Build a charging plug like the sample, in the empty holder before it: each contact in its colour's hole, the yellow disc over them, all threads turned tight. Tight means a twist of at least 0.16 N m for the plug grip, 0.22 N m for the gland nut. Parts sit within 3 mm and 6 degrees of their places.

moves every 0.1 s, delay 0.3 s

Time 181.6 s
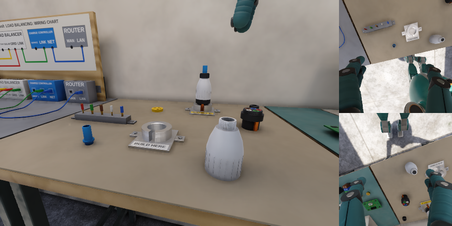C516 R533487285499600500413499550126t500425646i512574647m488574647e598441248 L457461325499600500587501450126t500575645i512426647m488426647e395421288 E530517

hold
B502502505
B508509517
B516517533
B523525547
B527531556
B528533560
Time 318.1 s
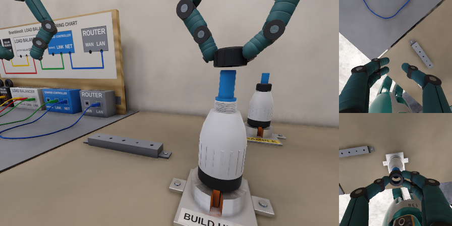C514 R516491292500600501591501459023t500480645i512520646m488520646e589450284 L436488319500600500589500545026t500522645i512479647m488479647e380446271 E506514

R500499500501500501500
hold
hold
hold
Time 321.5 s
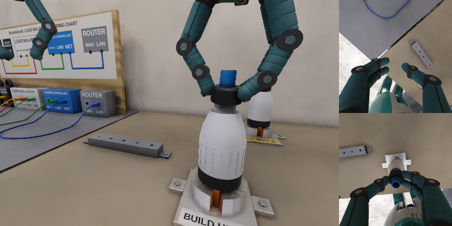C514 R516501292498600503591503459023t500480645i512520646m488520646e591456285 L436488319500600500589500545026t500522645i512479647m488479647e380446271 E506514

hold
Rt500513495i500489496m500489496
Rt500501500i500499500m500499500
Rt500499500i500501500m500501500
Rt500498500i500502500m500503500
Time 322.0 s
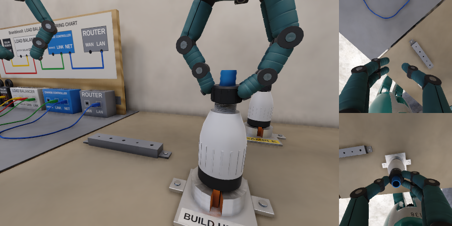C514 R516501292498600503591503459023t500480645i512520646m488520646e591456285 L436488319500600500589500545026t500522645i512479647m488479647e380446271 E506514

Rt500497500i500503500m500504500
Rt500493500i500507500m500507500
Rt500492500i500508500m500507500
hold
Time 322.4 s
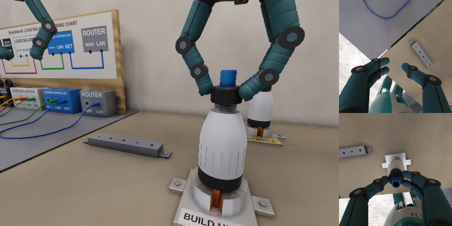C514 R516501292498600503591503459029t500477645i512522646m488523646e591456284 L436488319500600500589500545026t500522645i512479647m488479647e380446271 E506514

Rm500503500
hold
hold
hold
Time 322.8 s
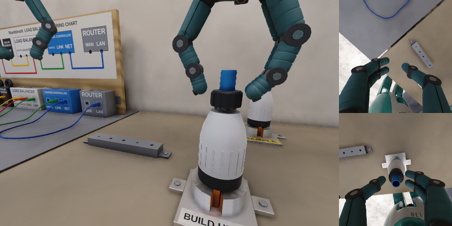C514 R516501292498600503591503459044t500469645i512530646m488530646e591456284 L436488319500600500589500545026t500522645i512479647m488479647e380446271 E506514

R500500501499500499500
R500500502498500498500
R500500502498500498500
hold
R501501501499500500500
hold
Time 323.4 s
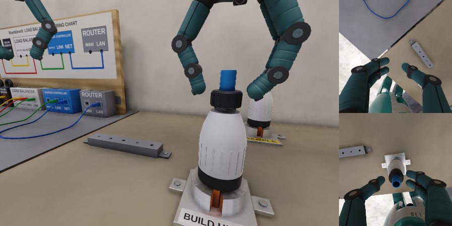C514 R516501292500600501591501459045t500468645i512531646m488530646e589456285 L435488319500600500589500545026t500522645i512479647m488479647e380446271 E506514

R500500500
Rt500504500i500496500m500495500
hold
Rt500504500i500496500
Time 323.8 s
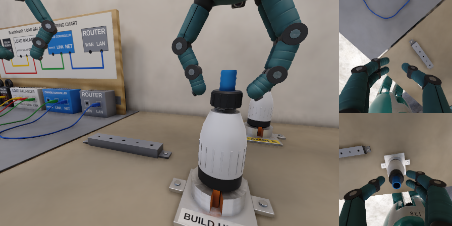C514 R516501293500600500591500459045t500468645i512531646m488530646e589456285 L436488319500600500589500545026t500522645i512479647m488479647e380446271 E506514

Rt500504500i500496500m500496500
Rt500504500i500496500m500496500
Rt500504500i500496500m500496500
Rt500504500i500496500m500496500
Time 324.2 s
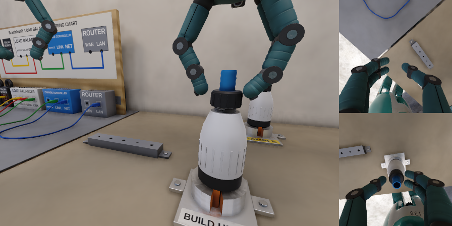C514 R516501293500600500591500459037t500472645i512527646m488526646e589456285 L436488319500600500589500545026t500522645i512479647m488479647e380446271 E506514

Rt500504500i500496500m500496500
Rt500504500i500496500m500501500
Rt500499500i500496500m500501500
Rt500503499i500498500m500496499
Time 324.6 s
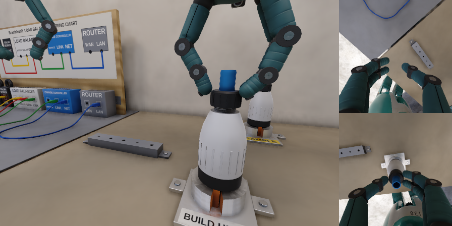C514 R516501293500600500591500459028t500477645i512522646m488522647e589456285 L436488319500600500589500545026t500522645i512479647m488479647e380446271 E506514

Rt500513495i500491497m500488497
Rt500516494i500489496m500487496
Rt500517494i500488496m500487496
Rt500518493i500486495m500485495
Rt500510497i500491497m500489497
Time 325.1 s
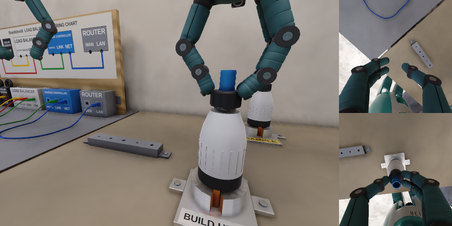C514 R516501293500600500591500459023t500480644i512519646m488521646e589456285 L436488319500600500589500545026t500522645i512479647m488479647e380446271 E506514

hold
Rt500510496i500491497m500490497
Rm500489496
R500503500500501499500t500511495i500490497
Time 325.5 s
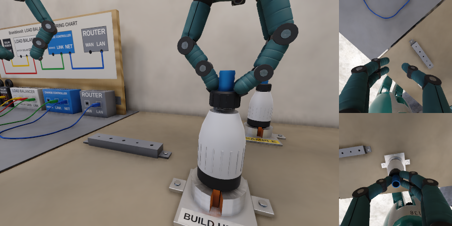C514 R516500293500600500591500459014t500486643i512516645m488518646e589456285 L436488319500600500589500545026t500522645i512479647m488479647e380446271 E506514

R500503500500504499500t500512494i500490496m500488495
R500502500500506500500
R500502500500507500500t500514493i500488495m500487495
R500502500500508500500
R500501500500511500500t500515493i500487495m500486495
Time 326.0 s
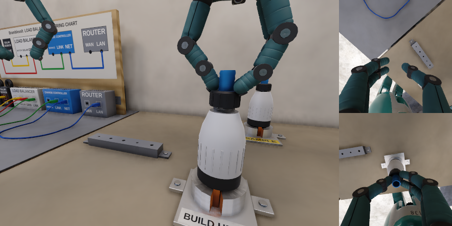C514 R516500293500600500589500455014t500486643i512516645m488517645e589455285 L435488319500600500589500545026t500522645i512479647m488479647e380446271 E506514

R500502501500516500500
R500502501500521500500t500517492i500486494m500485494
R501502501500529500500
R501501501500538500500
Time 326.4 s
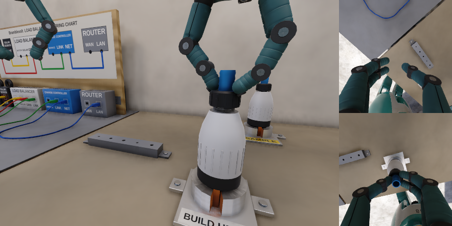C514 R516500293500600500582500443014t500486643i512516645m488517645e589455285 L436488319500600500589500545026t500522645i512479647m488479647e380446271 E506514

R500501501500543500500
R500502500500545500500
R501501500501546500500
R501501501501546500500
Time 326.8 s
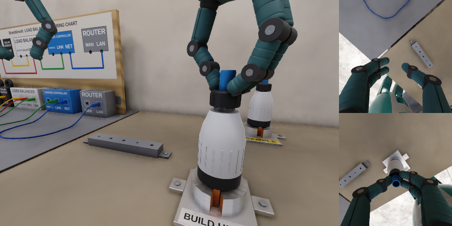C514 R516500293500600500548500412014t500486643i512516645m488517645e590454285 L436488319500600500589500545026t500522645i512479647m488479647e380446271 E506514

R501502501500546500500t500518491i500485494m500484494
R501502501500546500500
R501501501501546500500
R501501500501545500500
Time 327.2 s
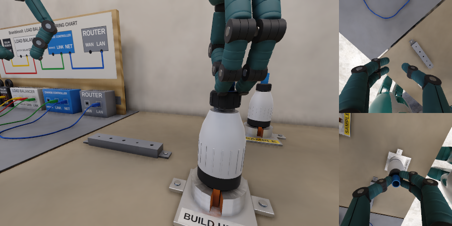C514 R516500293500600500483500401014t500486643i512516645m488517645e590452284 L435488319500600500589500545026t500522645i512479647m488479647e380446271 E506514

R500502500501545500500
R500502500501545500500
R501501500500545500500
R501501501500546500500
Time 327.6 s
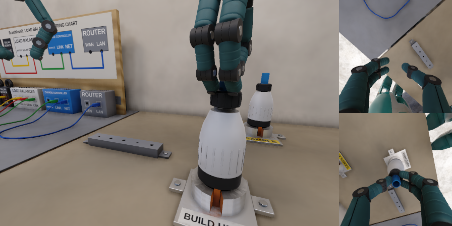C514 R516500293500600500426499433014t500486643i512516645m488517645e591449283 L436488319500600500589500545026t500522645i512479647m488479647e380446271 E506514

R501501501500546500500
R501501500501545500500
R500502500501545499500
R500501500500545500500
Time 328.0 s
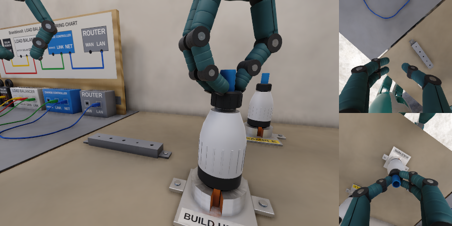C514 R516500292499600500400499494014t500486643i512516645m488517645e591447282 L436488319500600500589500545026t500522645i512479647m488479647e380446271 E506514

R500501500500546500500
R500502500501545500500
R500502500501545500500
R500501500500545500500
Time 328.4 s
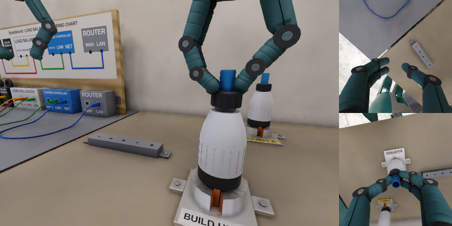C514 R516500292499600500418499557014t500486643i512516645m488517645e591445282 L435488319500600500589500545026t500522645i512479647m488479647e380446271 E506514

R500501500500546500500
R500501500500546500500
R500501500501545500500
R500501501501545500500
